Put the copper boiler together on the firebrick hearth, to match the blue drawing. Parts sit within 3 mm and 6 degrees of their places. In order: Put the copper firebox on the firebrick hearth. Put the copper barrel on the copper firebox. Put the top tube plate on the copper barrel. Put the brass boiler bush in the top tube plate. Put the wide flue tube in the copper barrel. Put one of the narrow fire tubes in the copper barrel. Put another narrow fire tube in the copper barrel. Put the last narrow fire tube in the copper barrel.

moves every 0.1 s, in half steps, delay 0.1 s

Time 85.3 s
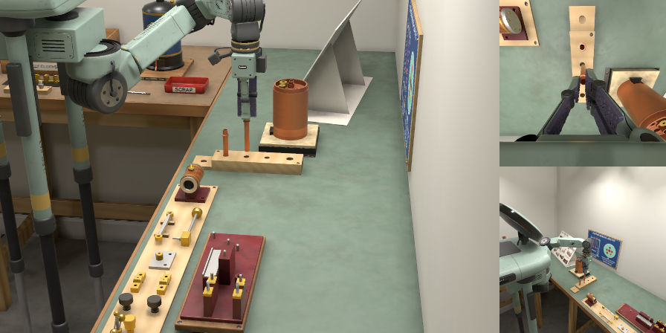C526 R497658661500600500515500599009e465618743

R552412556e484474499
R559416562e486474497
R559420566e491476491
R561424566
R561436566
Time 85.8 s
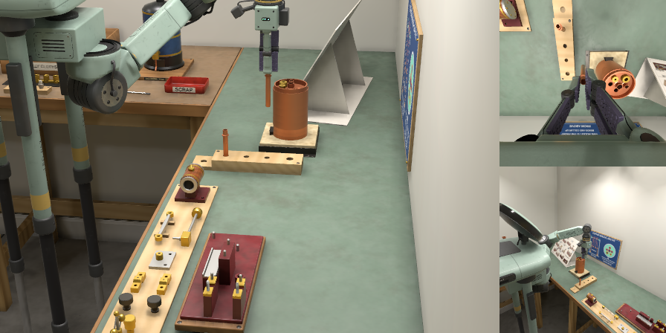C526 R511635676500600499515501599009e462612742

R559454562e495474484
R557476562e491476489
R554490560e495484492
R545504547502498498500
R533512534
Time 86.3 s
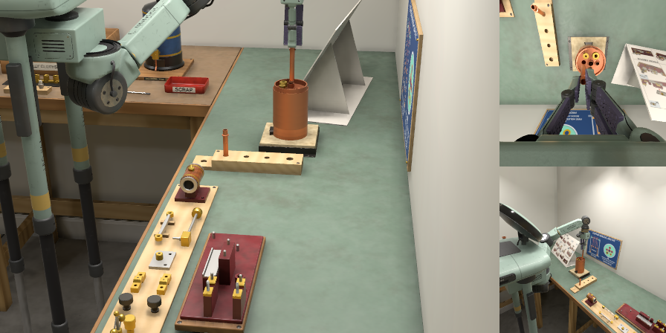C526 R526626692500600500515501599009e461607739

R517520517
R506524506
R500526502
R500522500
R500512500
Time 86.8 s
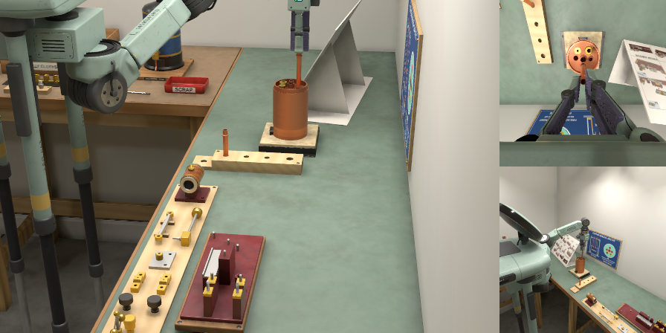C526 R529631695500600500514500599009e462609740

R500504500
hold
hold
R500504502
R500510502
R500516500
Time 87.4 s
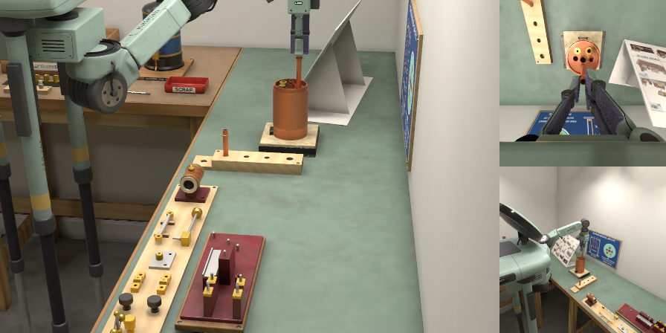C526 R529633695500600500514500599009e462610741

R498522500
R500534500
R500544500
R500550500
R500548500
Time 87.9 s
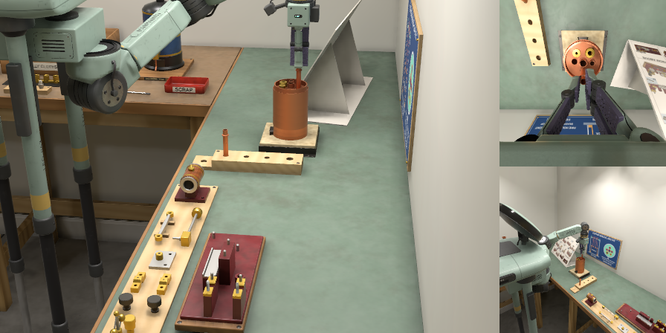C526 R529642695500600500514500599009e461614744

R500538500
R500528500
R500520500
R500514500
R500508500
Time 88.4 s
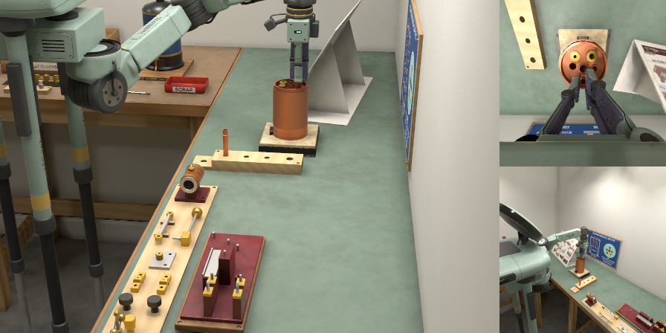C526 R529650695500600500514500599009e461619747

hold
hold
hold
R500498500500500500510
R500500500500500500508
R500500500
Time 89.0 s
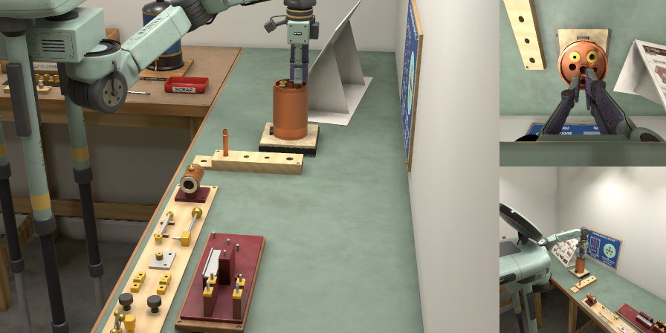C526 R529651695500600500514500599010e461619747

hold
hold
hold
R496486496
R487476491500500500515
R462474473
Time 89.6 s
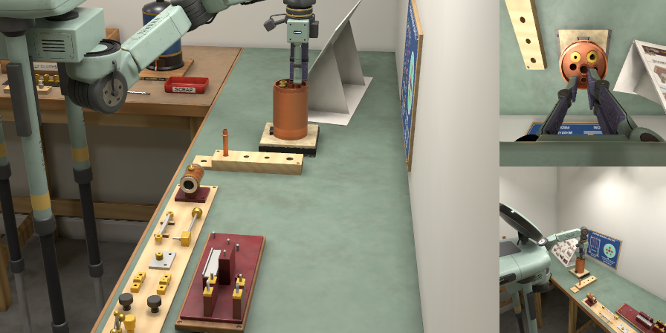C526 R529649695500600500514500599017e461619747

R437484454e480478503
R419494440e476478506
R409502430
R404516427
R405530429
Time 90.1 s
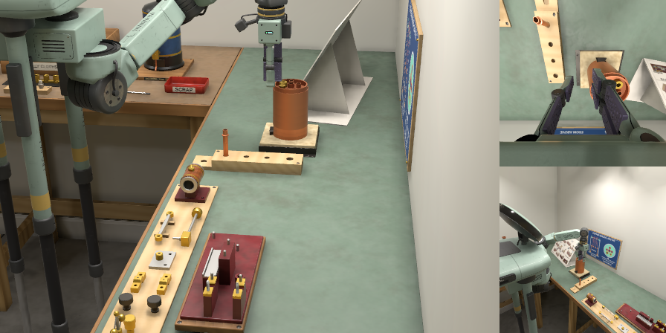C526 R510647681501600501514499599032e457614748

R402540427
R407544431
R424548443e522518494
R445548458e530532496
R468542476
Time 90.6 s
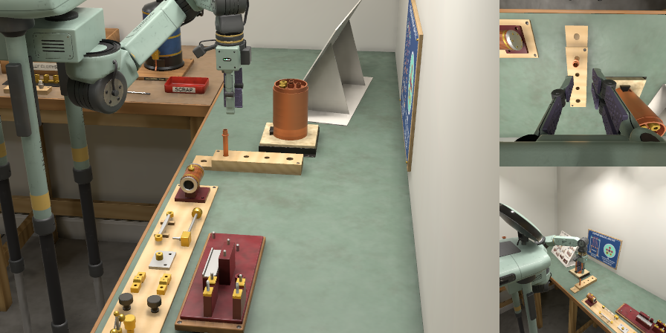C526 R487658664501600501514499599032e457614747

R485536489498502502500
R496520496
hold
hold
hold
R500510500
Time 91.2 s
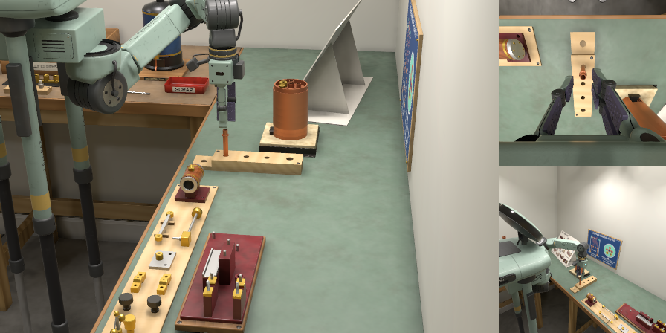C526 R484664662500600500515500599032e460618748

R500522500500500500492
R500526498
R500522498
hold
R500504500
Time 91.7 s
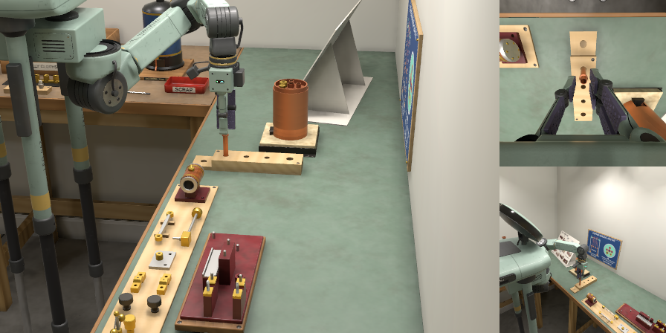C526 R484669661500600500515500599024e461620748

hold
R500500500500500500476
hold
hold
hold
hold
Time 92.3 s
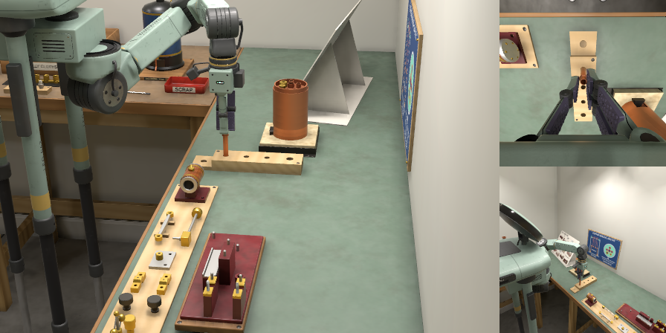C526 R484669661500600500515500599010e461620748

hold
hold
hold
hold
hold
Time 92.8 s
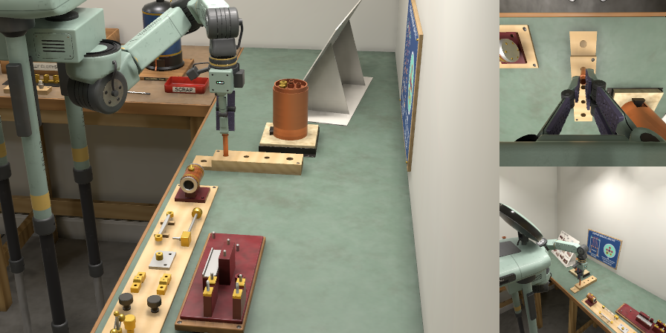C526 R484669661500600500515500599009e461620748

R500490500
R500476500
R502456502
R504440504
R523424518e488474495
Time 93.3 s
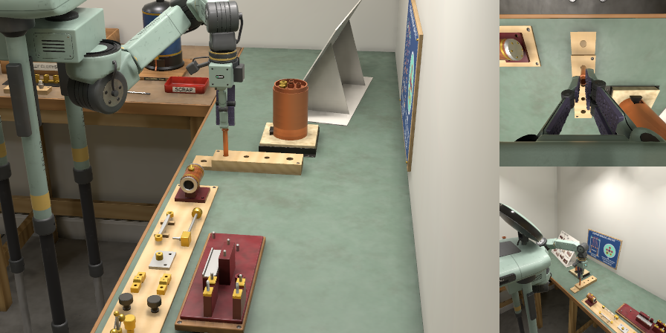C526 R484664661500600500515500599009e461618748

R542416531e486476499
R559420546e490484499
R570428553500498500500e496490498
R574432557e500490494
R576430557e503486488
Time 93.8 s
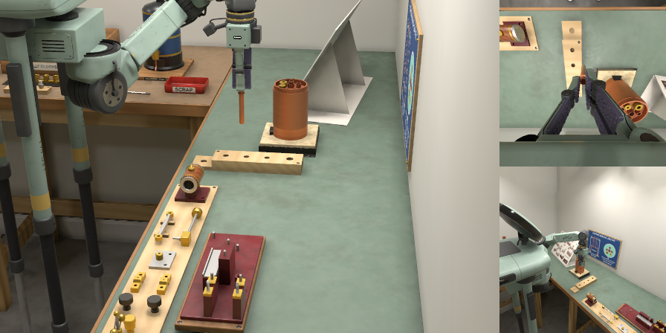C526 R496644670500600499515501599009e458614747

R578432559e509484481
R578438559e506476477
R576456557e502474478
R570474553e501476480
R551496538500500498500e501490490
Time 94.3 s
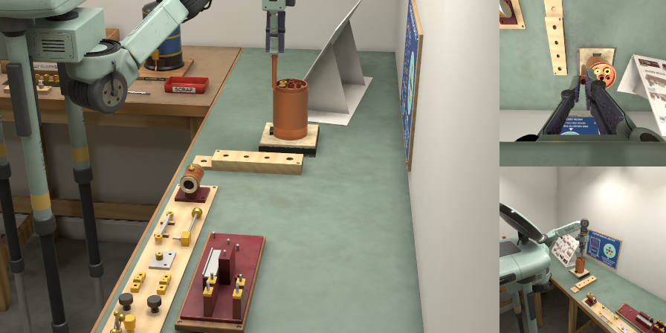C526 R516627685499600499515501599009e460609742

R534510524
R517520511
R506524504
R502524500
R500520500
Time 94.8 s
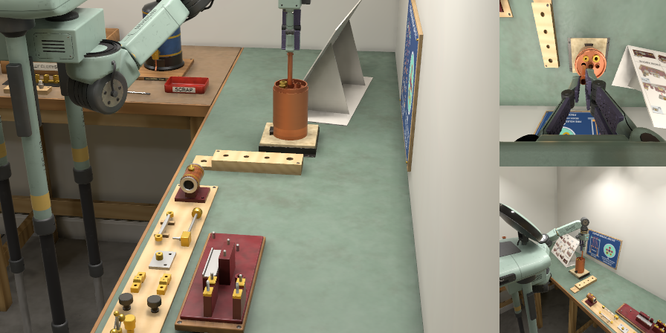C526 R524629691500600499515501599009e460609742

R500512500
hold
hold
hold
R500504500
R500510500
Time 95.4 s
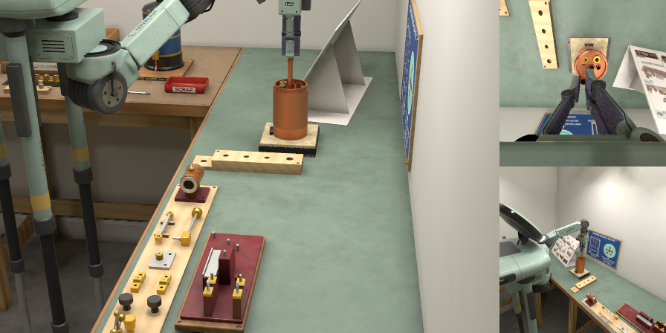C526 R524632691500600499515501599009e460611743

R500516500
R500522500
R500534500
R500544500
R500550502
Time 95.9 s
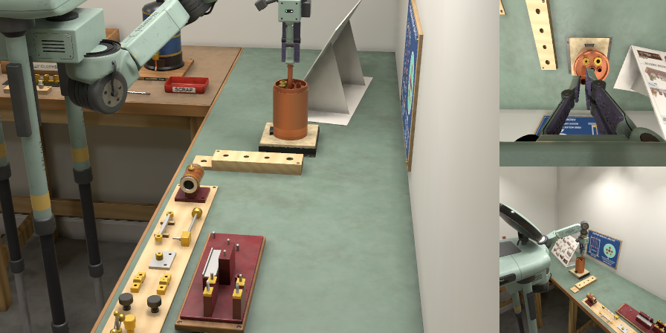C526 R524638691500600499515501599009e460613745

R500550500
R500538500
R500526500
R500518500
R500514500
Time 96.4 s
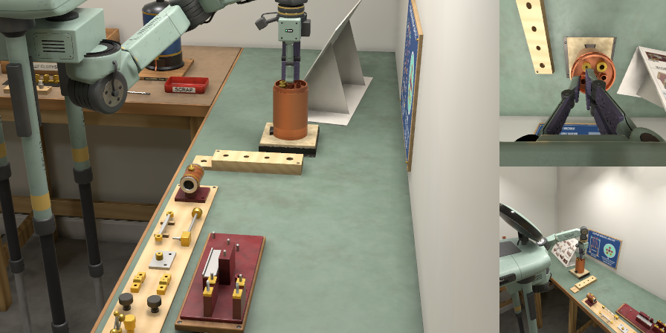C526 R524649691500600499515501599009e460619748

R500508500
hold
hold
hold
R500500500500500500510
R500500500500500500508
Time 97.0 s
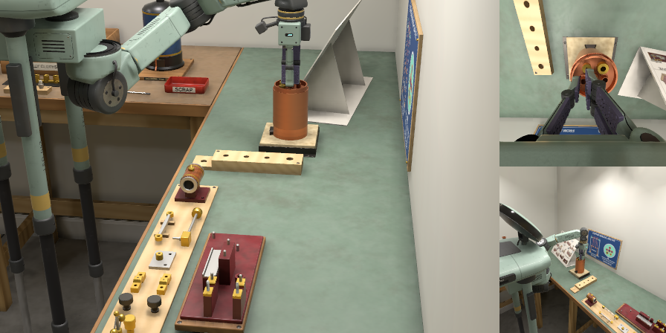C526 R524651691500600499515501599009e460620749

hold
hold
hold
hold
R500488500500500500510
R498474500
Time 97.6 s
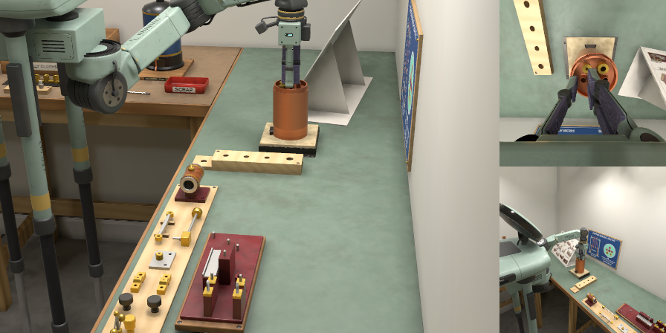C526 R524651691500600499515501599017e460620749

R492458501
R482446503502500500540
R462446507502500500540e476468502
R444452508502500500540e461470513
R430460509500500500540
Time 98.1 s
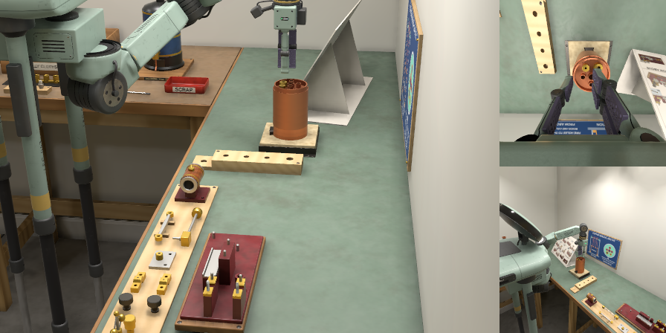C526 R520640692500600500514500599037e458614747

R431470511500500500540
R444480508500502502540
R464486505500502502540
R484494501500500502540
R494500500500500502539
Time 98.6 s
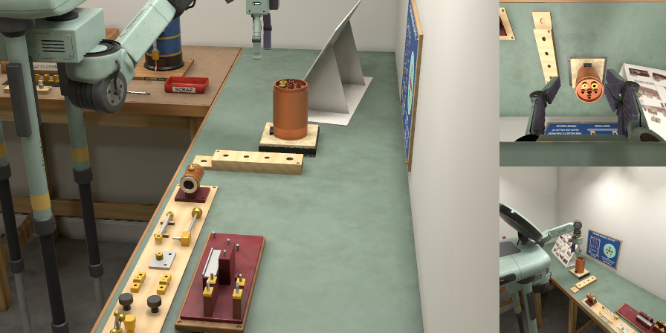C526 R504632694501600500515500599081e448611752

hold
hold
hold
hold
hold
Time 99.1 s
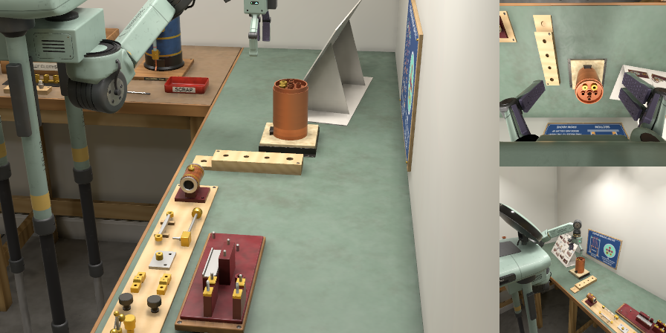C526 R504632694500600500515500599120e448611753

hold
hold
hold
hold
hold
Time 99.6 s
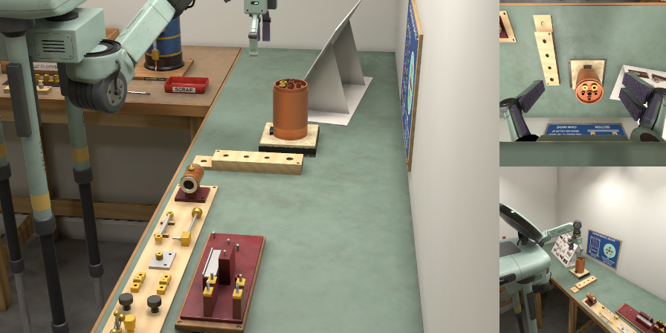C526 R504632694500600500515500599120e448611753

hold
hold
hold
hold
hold
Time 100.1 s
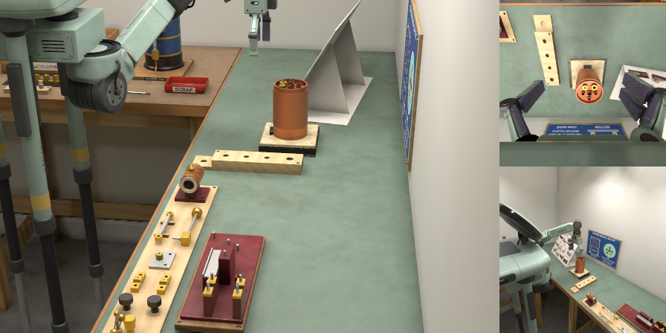C526 R504632694500600500515500599120e448611753

done
